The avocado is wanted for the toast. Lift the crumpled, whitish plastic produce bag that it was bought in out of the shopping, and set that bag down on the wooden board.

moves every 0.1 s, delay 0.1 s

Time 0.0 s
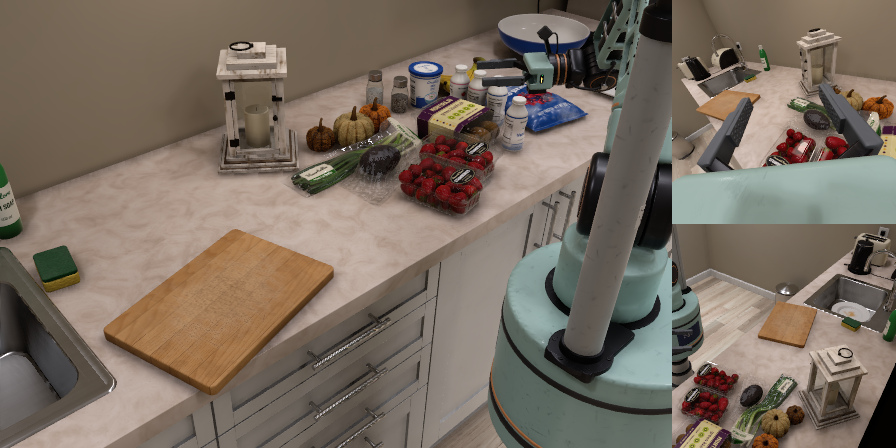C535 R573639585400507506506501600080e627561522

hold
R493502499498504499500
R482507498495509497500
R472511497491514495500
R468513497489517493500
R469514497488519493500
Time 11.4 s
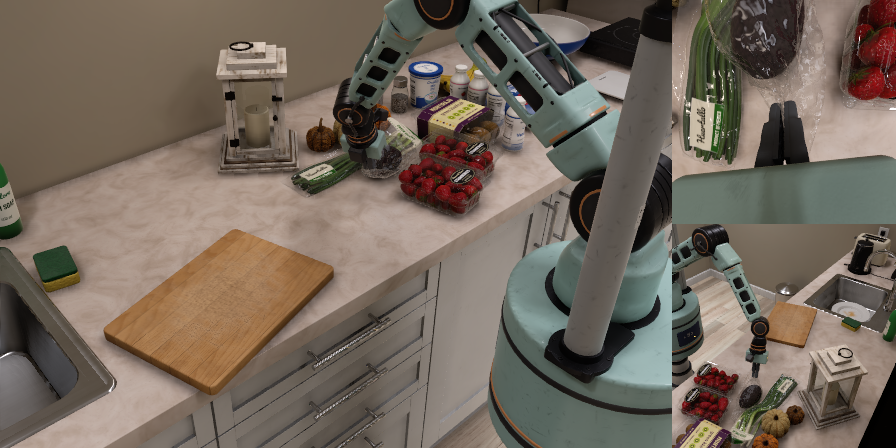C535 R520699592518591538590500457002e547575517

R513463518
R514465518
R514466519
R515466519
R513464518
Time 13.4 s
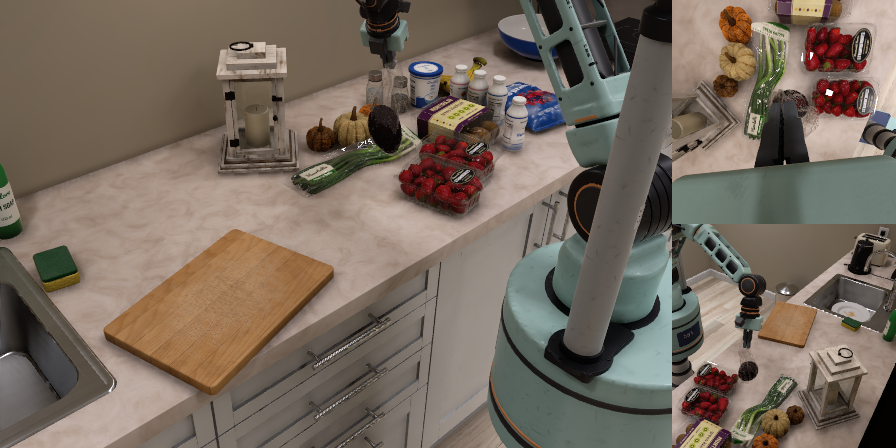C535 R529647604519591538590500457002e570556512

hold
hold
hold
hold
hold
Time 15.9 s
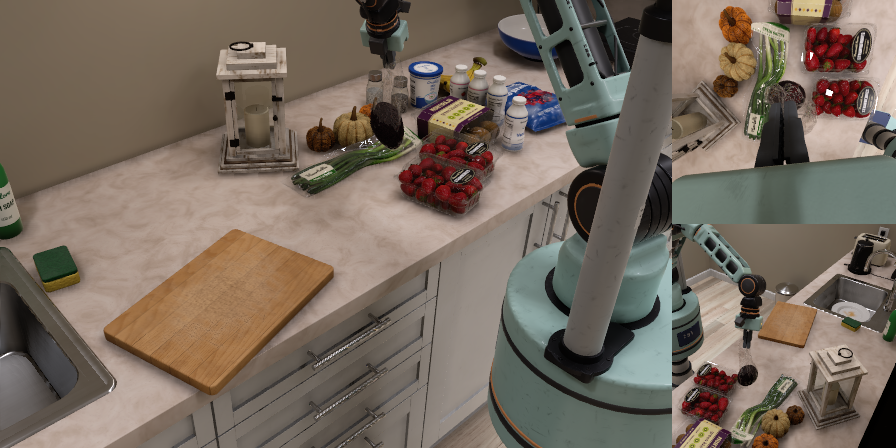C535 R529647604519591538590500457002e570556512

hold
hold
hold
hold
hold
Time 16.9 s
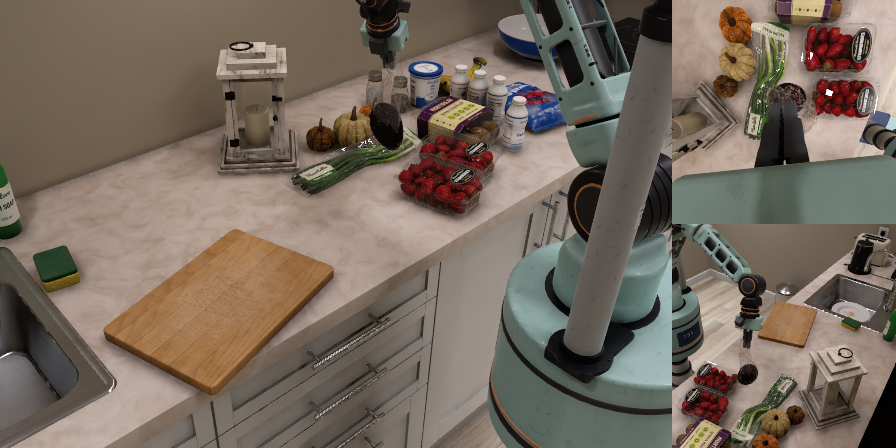C535 R529647604519591538590500457002e570556512

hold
R492498490500498500500
R484498480500494500500
R472498466500490500500
R466498458500486500500
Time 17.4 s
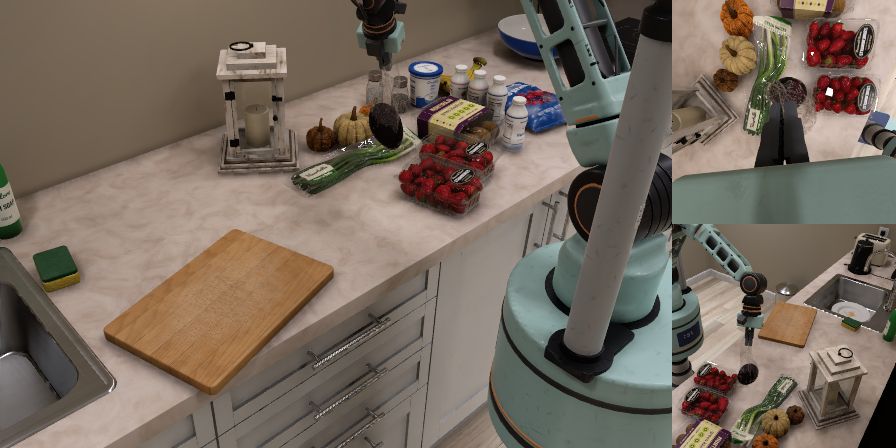C535 R525647599516591539593500462002e570554509

R461497452500484501500
R459497450500482501500
R458497448500481500500
R457497448500481500500
R457498447500480500500
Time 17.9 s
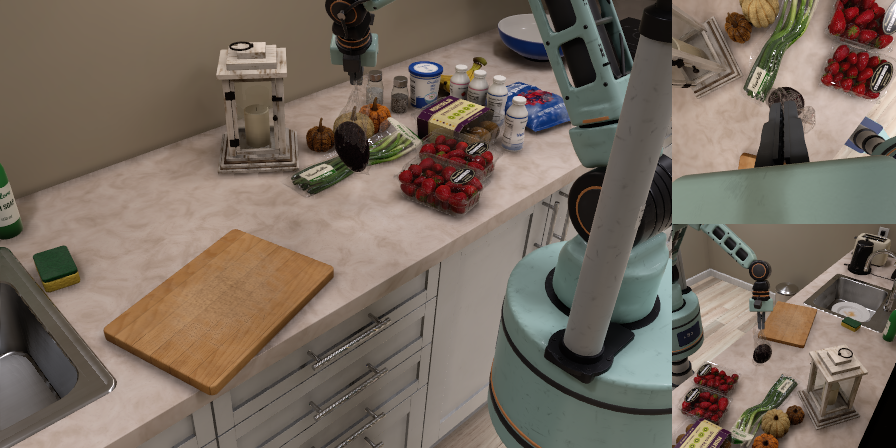C535 R506647577505591542599500489002e569549499

R457497448500480500500
R458497447500479500500
R457497447500479500500
R457497447500479500500
R457497446500479500500
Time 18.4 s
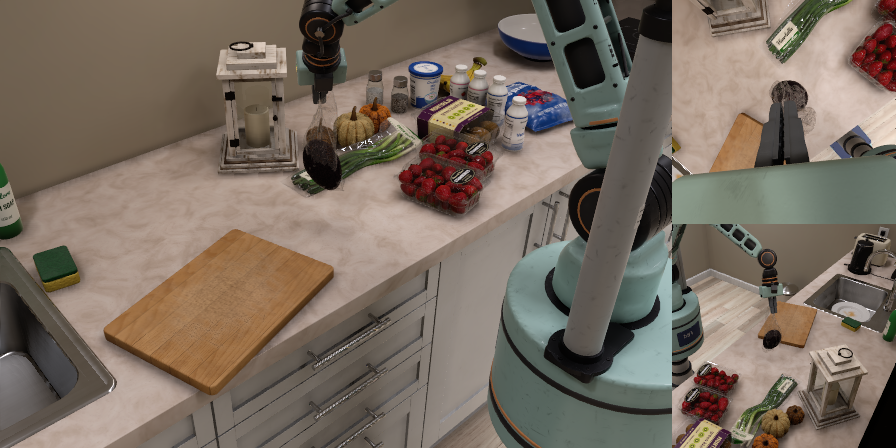C535 R486646554491590542598500521002e566547492

R458499446499479500500
R458501446499479500500
R459504447500479500500
R460507447500479501500
R464511449500481501500
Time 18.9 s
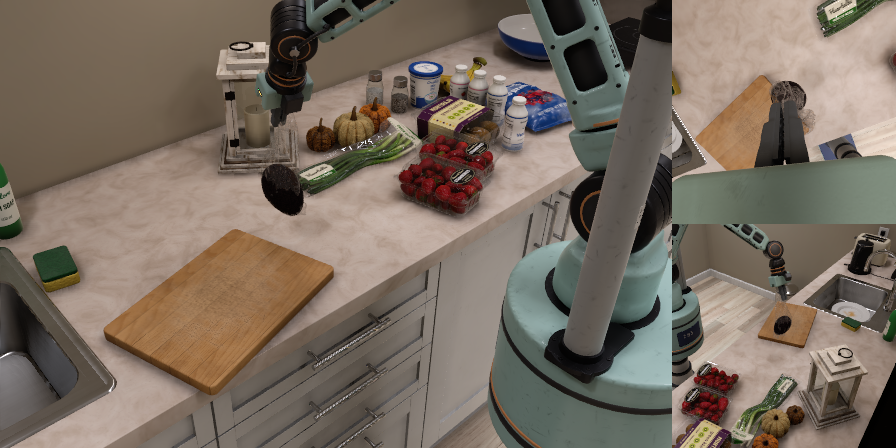C535 R467647530479591537586499551002e561548489

R469515454500483500500
R474519460500485500500
R478521464500486500500
R483521468500488501500
R486519470500489501500
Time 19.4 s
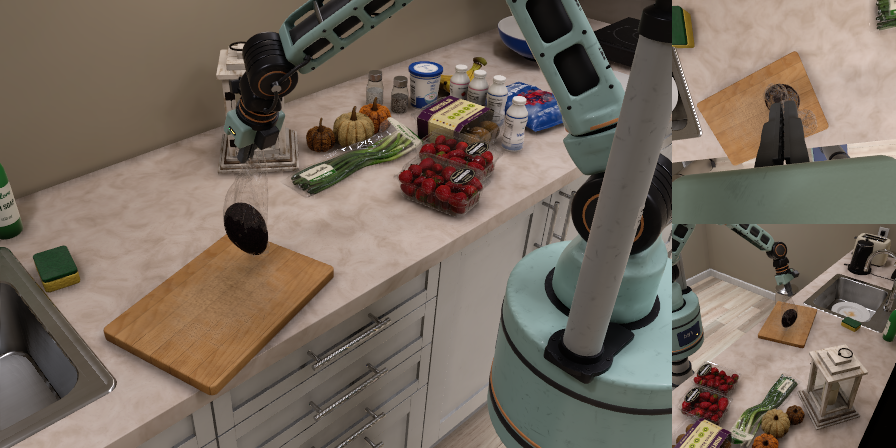C535 R455656512471591531572499570002e553551488

R488518471499490500500
R489517471499490500500
R490517469500490500500
R490518467500490500500
R491520463500491500500
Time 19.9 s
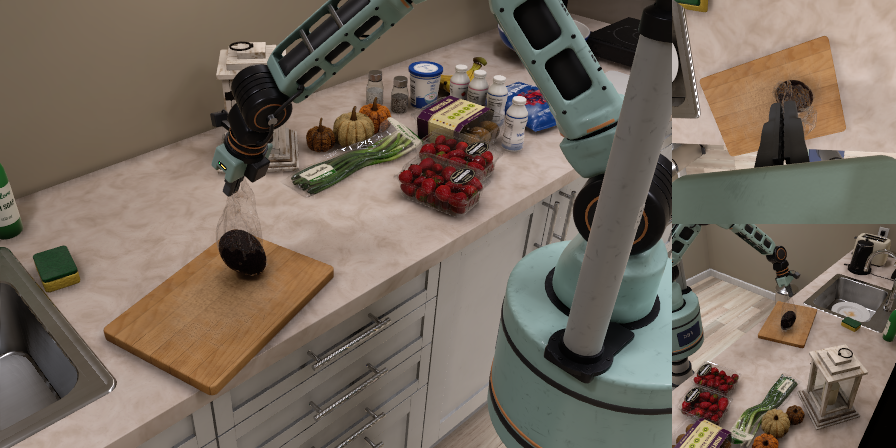C535 R450664499466591526560500580002e547555486

R491526462500492500500e481509485
R492533461
R492540460
R493548463
R493553467
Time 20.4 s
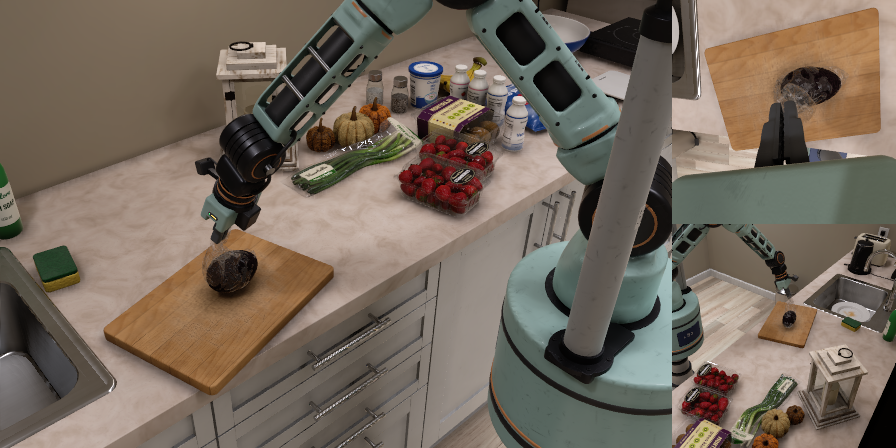C535 R446680482465591523554500584002e536561478

R494552471
R495548474
R496538479
R497528484
R498515491
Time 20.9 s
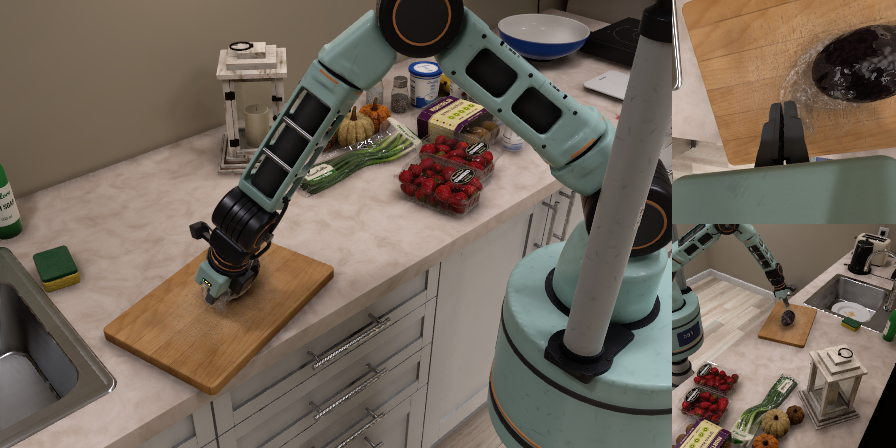C535 R443700471465591523554500584002e524572469

hold
hold
hold
R500500500
hold
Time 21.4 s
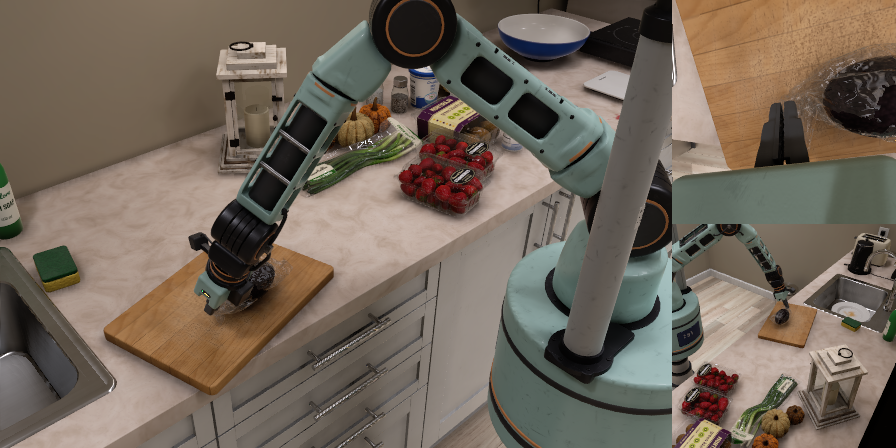C535 R443701470465591523554500584002e523573468

R501500500500500500530
hold
hold
R500499500
hold
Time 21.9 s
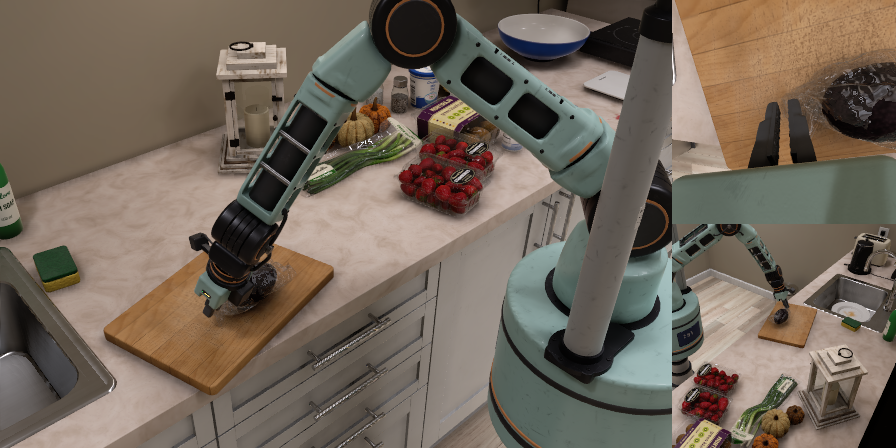C535 R443701470465591523554500584031e523573468

hold
R501498499500500500504
R503487498
R507474496500500500528
R511458493
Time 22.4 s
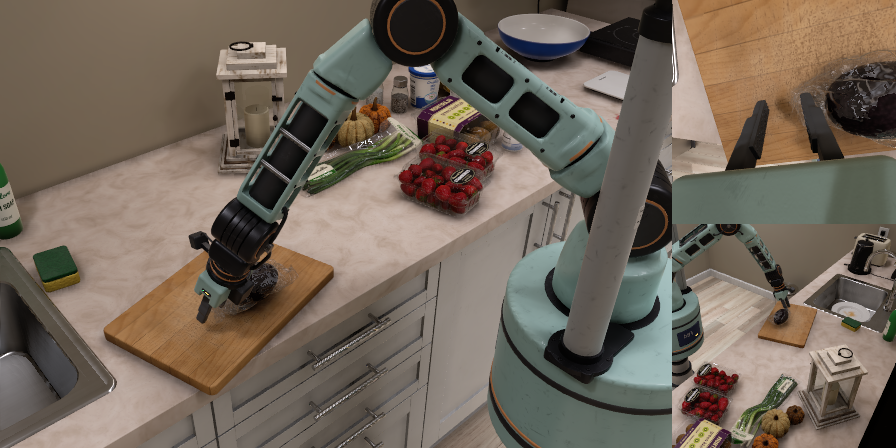C535 R444698469464591523554500584049e525570468

R516448491500500500531
R517442489
R518442489
R516449490
R513460492
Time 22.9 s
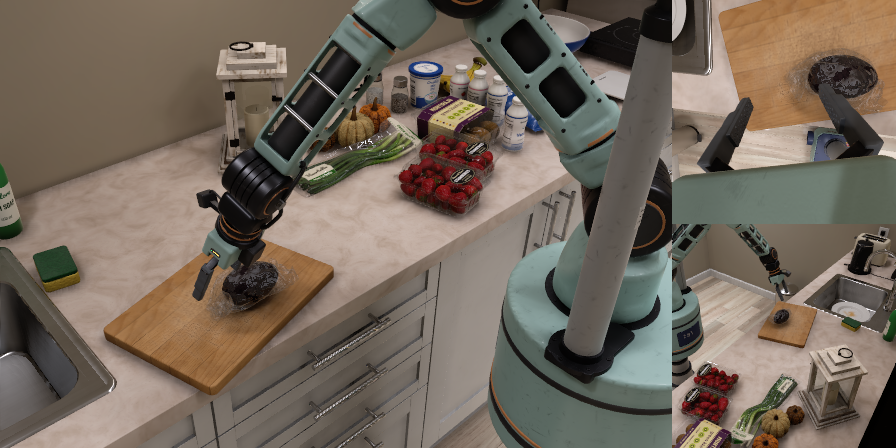C535 R451674465464590523554500584080e540556470

R508476495
hold
R501498500
hold
hold
